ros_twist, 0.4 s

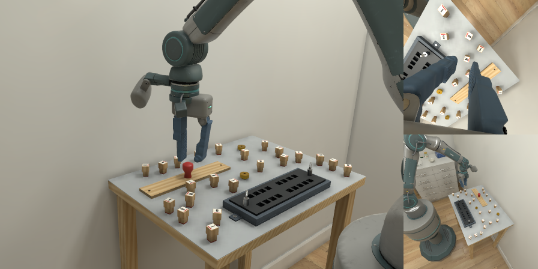R 548 47 143, 0 1 -100, 94 35 0, 29. Camera -35 643 494, 63 -70 -34, -74 -67 2

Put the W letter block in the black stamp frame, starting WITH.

twist: {linear: {x: 0.000, y: 0.001, z: -0.060}, angular: {x: 0.00, y: 0.00, z: 0.00}}
gripper: {position: 0.029}
